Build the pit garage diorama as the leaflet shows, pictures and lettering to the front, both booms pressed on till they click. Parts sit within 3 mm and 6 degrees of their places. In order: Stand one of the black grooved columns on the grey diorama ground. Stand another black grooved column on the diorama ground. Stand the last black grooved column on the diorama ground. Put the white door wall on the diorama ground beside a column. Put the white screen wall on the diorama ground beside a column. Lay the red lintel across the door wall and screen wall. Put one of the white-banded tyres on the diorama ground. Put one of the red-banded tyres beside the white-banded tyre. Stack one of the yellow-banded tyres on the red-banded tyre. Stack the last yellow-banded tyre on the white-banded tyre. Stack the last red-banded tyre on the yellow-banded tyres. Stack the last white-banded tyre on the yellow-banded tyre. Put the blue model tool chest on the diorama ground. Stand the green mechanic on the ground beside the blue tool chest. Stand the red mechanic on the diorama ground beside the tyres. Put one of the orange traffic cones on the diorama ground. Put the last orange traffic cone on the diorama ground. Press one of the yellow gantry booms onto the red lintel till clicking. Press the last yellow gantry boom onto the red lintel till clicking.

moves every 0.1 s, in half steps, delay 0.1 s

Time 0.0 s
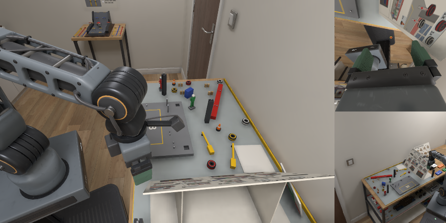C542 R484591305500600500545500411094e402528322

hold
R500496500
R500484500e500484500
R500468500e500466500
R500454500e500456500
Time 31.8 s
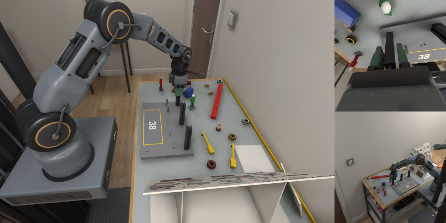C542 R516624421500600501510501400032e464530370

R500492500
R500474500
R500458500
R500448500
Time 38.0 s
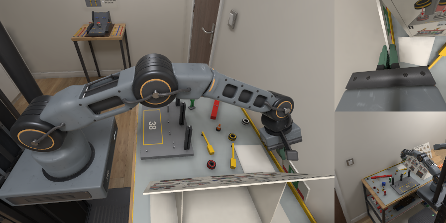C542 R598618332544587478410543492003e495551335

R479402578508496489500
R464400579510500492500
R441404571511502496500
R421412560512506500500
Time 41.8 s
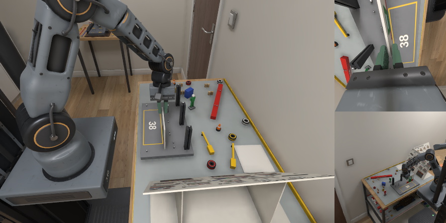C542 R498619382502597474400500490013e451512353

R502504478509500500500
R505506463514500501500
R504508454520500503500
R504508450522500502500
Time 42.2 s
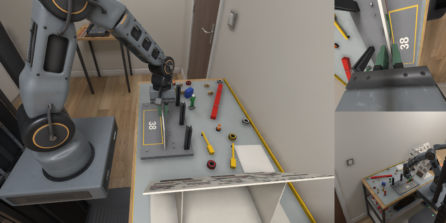C542 R498620377502598480400500490013e450511350

R504506450522500502500
R503506452519500501500
R504506461514500501500
R502504474510500501500
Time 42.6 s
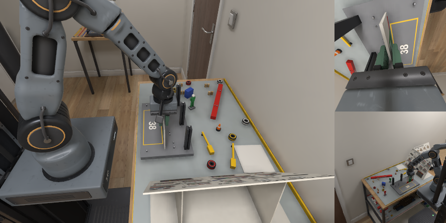C542 R499622367501600496400500490013e449508342

R500502488
hold
hold
hold
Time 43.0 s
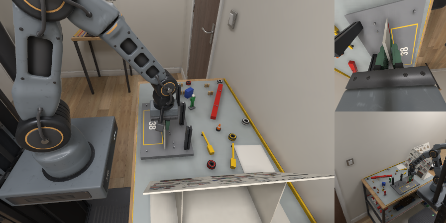C542 R499622363500600500400500490013e449508340

hold
hold
hold
R500500500501500502487
hold
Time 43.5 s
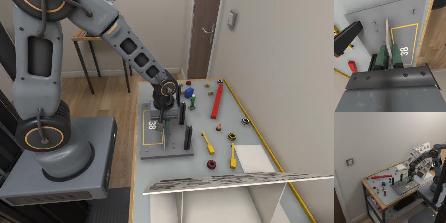C542 R499622363500600500400500490013e449508340

hold
hold
hold
hold
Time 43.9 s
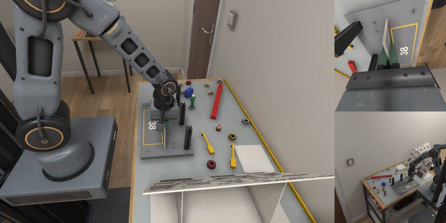C542 R499622363499600501400499491004e449508340

R500492500
R500474500
R505452502
R517428502
R534412504
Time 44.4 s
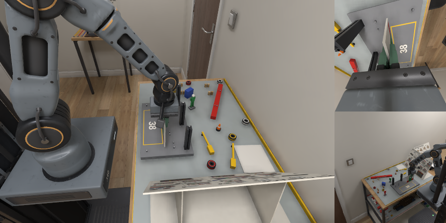C542 R500617363499600501400499490003e445507338

R551408506
R565414510499500498500
R569428512
R562444514
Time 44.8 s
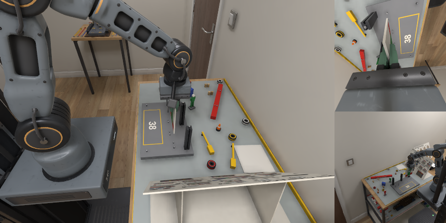C542 R510597365500600501400500490003e442505336

R548468512
R532486508
R515496503
hold
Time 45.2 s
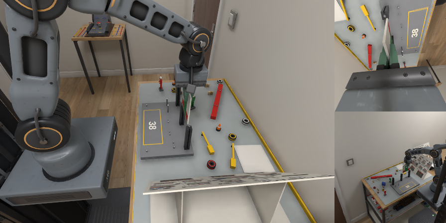C542 R521589367500600500400500490003e448507338

R500500500
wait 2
R500506500
R500510500
R500512500
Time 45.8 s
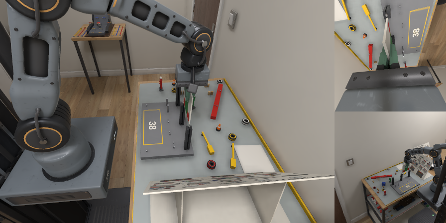C542 R521590367500600500400500490003e448508338

R498510501
R498510501
R500510500
R500510500
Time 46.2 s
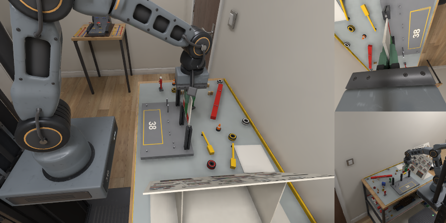C542 R521592367500600500400500490003e449508338

R500508500
R500504500
hold
hold
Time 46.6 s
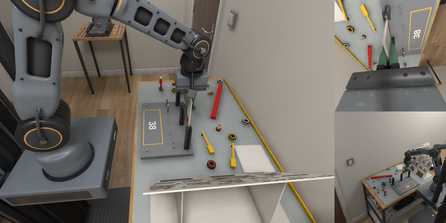C542 R521594367500600500400500490003e449508338

R500520500
R500540500
R500550500
R500552500
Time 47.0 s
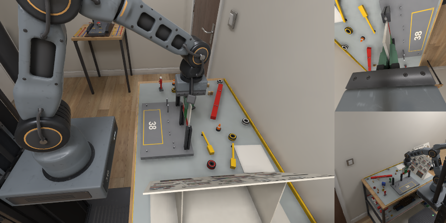C542 R521600367500600500400500490003e451509339

R500554500
R500552500
R500552500
R499552498
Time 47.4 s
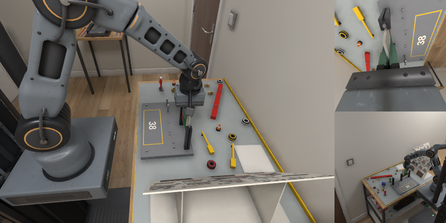C542 R521611367500600500400500490003e456511341

R500546500
R500538500
R500526500
R500516500
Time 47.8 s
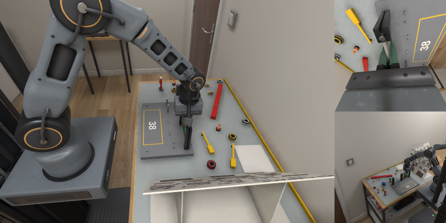C542 R521621367500600500400500490003e461515343

hold
hold
R500502500
hold
R500502500500500500533
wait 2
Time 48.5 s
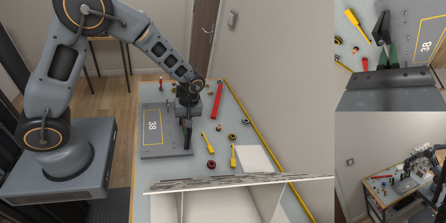C542 R521622367500600501400500490003e462515344

hold
hold
hold
hold
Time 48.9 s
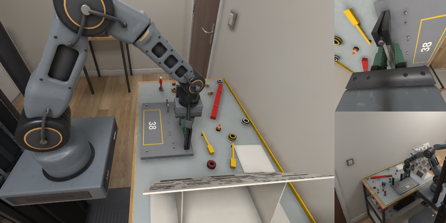C542 R521623367500600501400500490026e462515344

hold
R500496500
R500480500
R500462500
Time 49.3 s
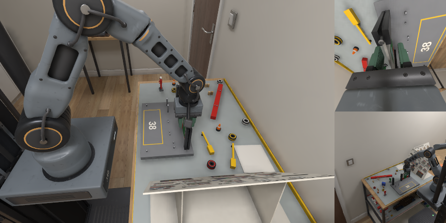C542 R521622367500600501400500490036e462515344

R501452497
R505450497
R524460489500502500500
R545474478500504500500
